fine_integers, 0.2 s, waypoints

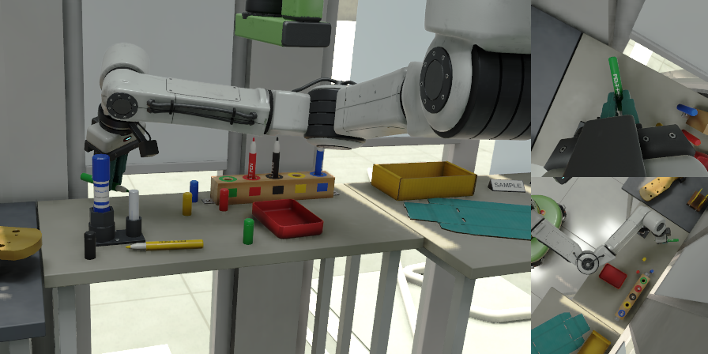R 953 211 66, 39 1 -92, 45 -87 18, 13. Camera -99 500 420, 83 -48 -30, -48 -87 7
95293,21117,6627,29022,7547,5888,1323

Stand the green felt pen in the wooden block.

95717,19636,7960,27394,9214,5764,20
